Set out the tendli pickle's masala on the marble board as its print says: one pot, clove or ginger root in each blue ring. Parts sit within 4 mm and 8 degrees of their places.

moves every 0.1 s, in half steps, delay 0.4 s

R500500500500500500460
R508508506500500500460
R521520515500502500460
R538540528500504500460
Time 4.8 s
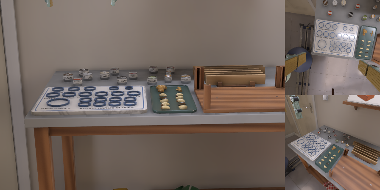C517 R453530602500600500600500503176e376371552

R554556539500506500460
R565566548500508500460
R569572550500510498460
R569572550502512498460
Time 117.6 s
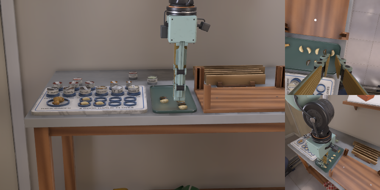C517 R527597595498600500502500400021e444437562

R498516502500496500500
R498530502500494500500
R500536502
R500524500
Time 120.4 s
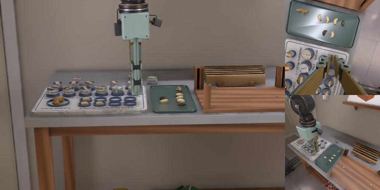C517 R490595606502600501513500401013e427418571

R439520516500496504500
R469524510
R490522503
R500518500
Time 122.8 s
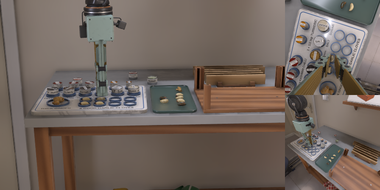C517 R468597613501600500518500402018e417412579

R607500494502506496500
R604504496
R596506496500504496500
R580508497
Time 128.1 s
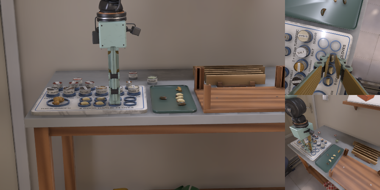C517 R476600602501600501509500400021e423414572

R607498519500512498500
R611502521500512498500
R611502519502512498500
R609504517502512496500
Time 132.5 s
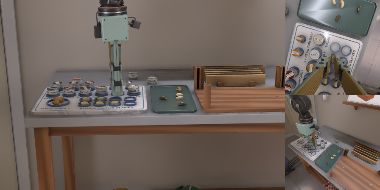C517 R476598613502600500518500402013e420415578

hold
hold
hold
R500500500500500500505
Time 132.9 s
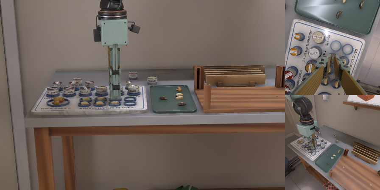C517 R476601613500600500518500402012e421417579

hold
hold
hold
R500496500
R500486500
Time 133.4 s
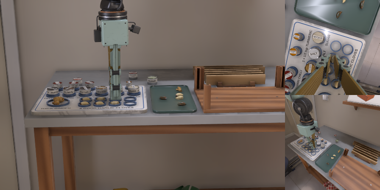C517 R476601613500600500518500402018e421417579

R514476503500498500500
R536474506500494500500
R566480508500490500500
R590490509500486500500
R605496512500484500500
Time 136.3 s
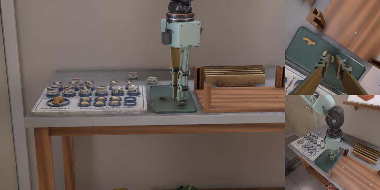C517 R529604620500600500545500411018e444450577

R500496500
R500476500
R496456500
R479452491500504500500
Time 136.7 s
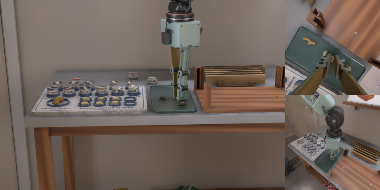C517 R529604620500600500545500411013e444450577

R455468481498510500500
R430484470498518500500
R412492465500522502500
R404496458500526502500
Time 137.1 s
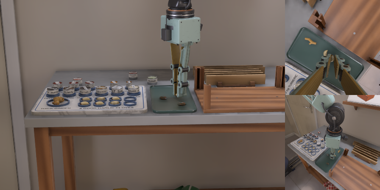C517 R528598620501600500545500411012e441444576

R402498458500528504500
R402500460498528504500
R406506460498526504500
R422514467498520504500
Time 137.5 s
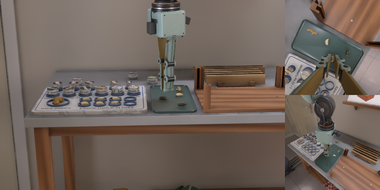C517 R513595614502600501533500406012e433429573

R441520474498514504500
R469522488
R488520495
R502516500
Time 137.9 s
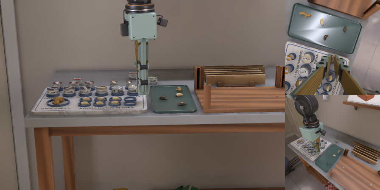C517 R493596605502600501514500401012e427418571

R502514500
R500504500500500502500
R500502500
hold
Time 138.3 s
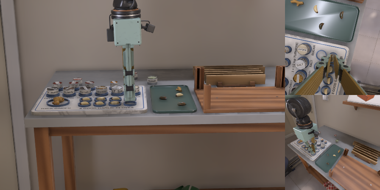C517 R488600603502600500510500400012e427419571

hold
R500502500500500500507
hold
hold
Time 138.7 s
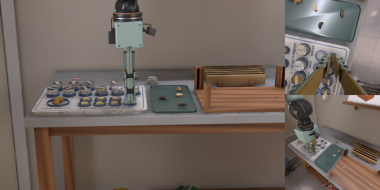C517 R488601603500600500510500400012e428420571

R500500500
hold
hold
R500496500
R500486500
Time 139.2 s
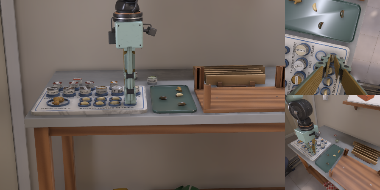C517 R488601603500600500510500400020e428420571

R510476507500498500500
R529474518500494500500
R550480533500490500500
R569488544500486500500
R581494551500484500500
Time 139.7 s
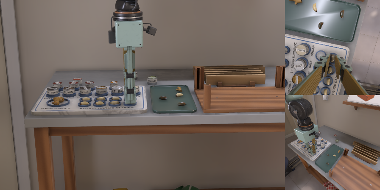C517 R488599603500600500510500400020e427418571

R585500553500480500500
R585502553502480498500
R585502553502480496500
R581504551502482496500
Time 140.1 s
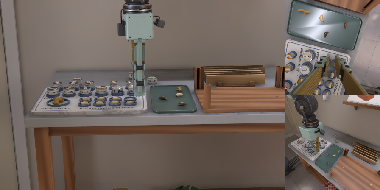C517 R497595609500600500516500401020e429422572

R577506549502484496500
R564510540502488496500
R546514529502490496500
R527512518
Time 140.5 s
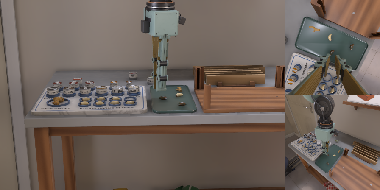C517 R516595621499600499531499405020e437439578

R514508507
hold
hold
hold
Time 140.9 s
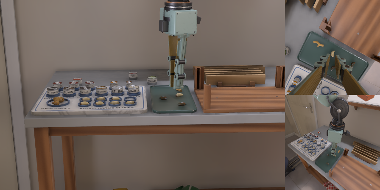C517 R528597628499600499540499408020e442450581

R500516498502496498500
R500532498502494498500
R498536498500494500500
R500526500500498500500
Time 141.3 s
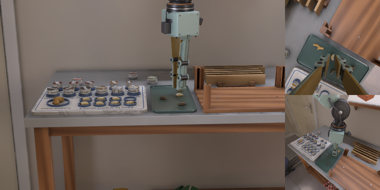C517 R529598629500600500540500408020e441450581

R500514500
hold
hold
hold
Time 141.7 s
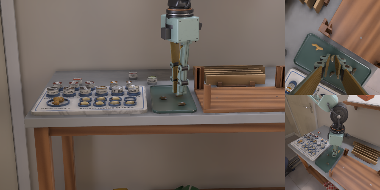C517 R529603629500600500543500410020e443453582

R500500500500500500491
hold
hold
hold
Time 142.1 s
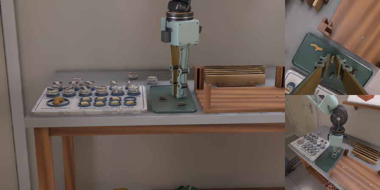C517 R529604629500600500542500409020e443453581

R500496500
R500476500
R496456500
R476454493500504500500
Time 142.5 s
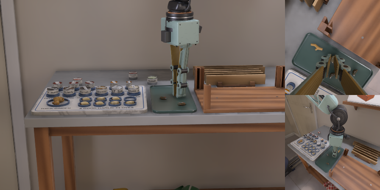C517 R529604629500600500542500409013e443453581

R453468483500510500500
R427482474500516502500
R412490469498520502500
R404498466498524502500
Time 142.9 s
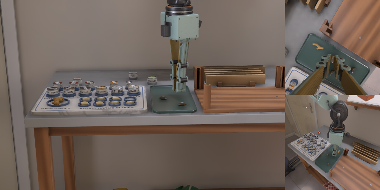C517 R528598628501600501542500409012e442450581

R402500466498526502500
R402500466500526504500
R406506466500524504500
R421512473498518504500
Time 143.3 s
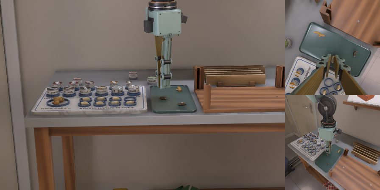C517 R510595622502600501529500404012e433432578

R441518480498512506500
R469522490498506506500
R490520495
R500516500
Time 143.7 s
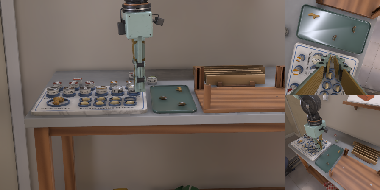C517 R492596615503600501512501401012e425420576

R500514500
hold
hold
hold
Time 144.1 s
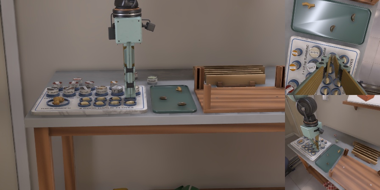C517 R488600614501600500510500400012e426421577

R502500500500500500507
hold
hold
hold
R500500500
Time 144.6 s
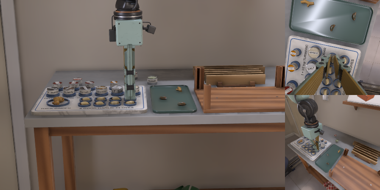C517 R487601614500600500510500400012e426422577

R500490500
R500476500
R498460500
R498454500
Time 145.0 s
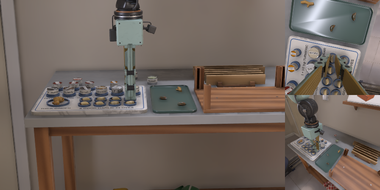C517 R488601614500600500510500400020e426422577

R500468500
hold
R500502500
hold
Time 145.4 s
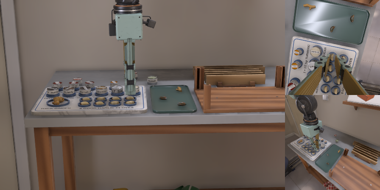C517 R487595614501600500510500400020e424419576

R500496500500500500540
R500488500500500500540
R500476500500500500540
R500466500500500500540
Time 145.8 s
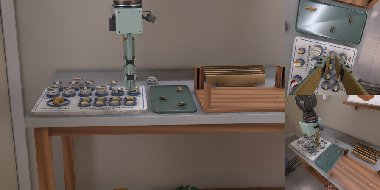C517 R487592614500600500510500400020e423417575

R498460500500500500540
R482454499500500500540
R464450496500500502540
R440446490498500502540
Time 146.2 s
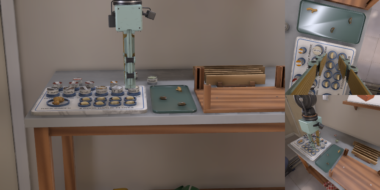C517 R488588614500600500510500400060e421414574

R425444487498500502540
R417446487500500500540
R423454489500500502540
R436468490498500504530
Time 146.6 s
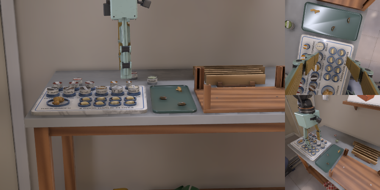C517 R481578613500600500510500400117e414405572

R454482493
R476496497
hold
hold
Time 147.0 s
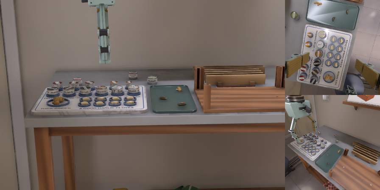C517 R465568610502600501510501400175e401392569

hold
hold
hold
hold
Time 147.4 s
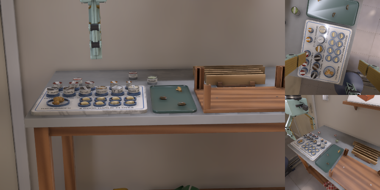C517 R462568610501600500510500400176e400391569

hold
hold
hold
hold
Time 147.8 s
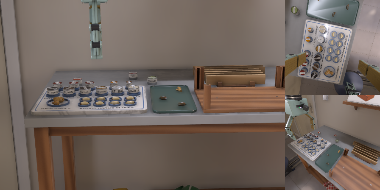C517 R462568610500600500510500400176e400392569

hold
hold
hold
hold
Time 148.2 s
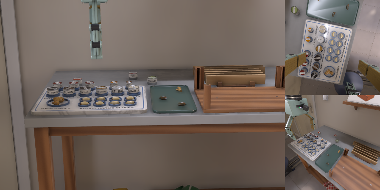C517 R462568610500600500510500400176e400392569

hold
hold
hold
hold
